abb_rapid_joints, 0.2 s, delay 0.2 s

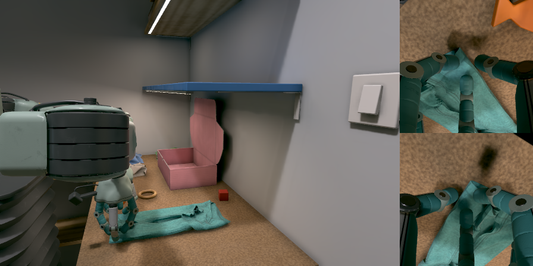R joints 92 18 -101 116 -122 96 158, 394 -29 32, -1 0 -100, 0 100 0, 22, tips 0 -20 145, 16 9 144, -16 9 144. L joints 81 30 -87 123 -136 114 145, 392 98 30, 0 0 -100, 0 100 0, 21, tips 0 20 145, 16 -9 144, -16 -9 144. Torso joints 268. Base. Camera 465 -637 385, 23 96 -17, 97 -23 1
T_ROB_R: MoveAbsJ [92.1,18.4,-100.8,115.8,-121.6,96.0,158.4], vmax, fine, tool0;
T_ROB_R: g_MoveTo 21.5;
T_ROB_R: Set_thumb [0.0,-19.8,145.1];
T_ROB_R: Set_index [15.6,8.9,144.4];
T_ROB_R: Set_middle [-16.1,9.3,144.4];
T_ROB_L: MoveAbsJ [80.5,30.4,-87.2,122.7,-135.7,113.6,144.8], vmax, fine, tool0;
T_ROB_L: g_MoveTo 21.3;
T_ROB_L: Set_thumb [0.0,19.9,145.0];
T_ROB_L: Set_index [16.0,-8.9,144.5];
T_ROB_L: Set_middle [-15.5,-8.6,144.5];
Set_torso [268.0];
Set_base [0.0,0.0,0.0];

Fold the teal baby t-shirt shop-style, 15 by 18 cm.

T_ROB_R: MoveAbsJ [92.0,18.4,-100.9,115.7,-121.8,95.9,158.3], vmax, fine, tool0;
T_ROB_R: g_MoveTo 28.8;
T_ROB_R: Set_thumb [0.0,-22.8,146.1];
T_ROB_R: Set_index [19.6,10.9,146.4];
T_ROB_R: Set_middle [-19.1,11.3,146.4];
T_ROB_L: MoveAbsJ [80.4,30.4,-87.3,122.7,-135.8,113.5,144.7], vmax, fine, tool0;
T_ROB_L: g_MoveTo 29.3;
T_ROB_L: Set_thumb [0.0,22.5,146.1];
T_ROB_L: Set_index [20.0,-11.5,147.0];
T_ROB_L: Set_middle [-19.5,-11.2,147.0];
Set_base [0.0,-0.1,0.0];
